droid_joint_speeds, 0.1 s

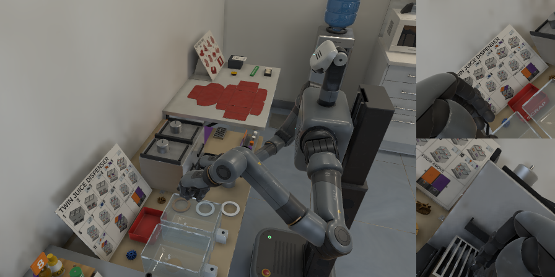R joints 14 12 -55 95 -36 -69 74, 539 16 79, 35 -2 -94, 93 -8 35, 1, tips 16 37 124, 24 54 125, 6 56 124, -14 43 56. L joints -18 69 42 130 80 -79 11, 450 429 376, 8 -1 -100, -98 18 -9, 17, tips 17 -30 123, 25 -64 124, 6 -63 125, -13 -40 66. Torso joints 641. Base. Camera 246 1094 1115, 19 -79 -59, -97 -24 1

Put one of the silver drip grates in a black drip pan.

[0.05, 0.10, -0.11, -0.06, 0.03, 0.03, 0.18, 0.99, 0.000, 0.000, 0.000, 0.000, 0.000, 0.000, 0.000, 0.000, 0.000, 0.000, 0.000, 0.000, 0.00, 0.00, 0.01, 0.01, 0.00, -0.01, 0.00, 0.82, 0.000, 0.000, 0.000, 0.000, 0.000, 0.000, 0.000, 0.000, 0.000, 0.000, 0.000, 0.000, -0.002, 0.000, 0.000, 0.00]
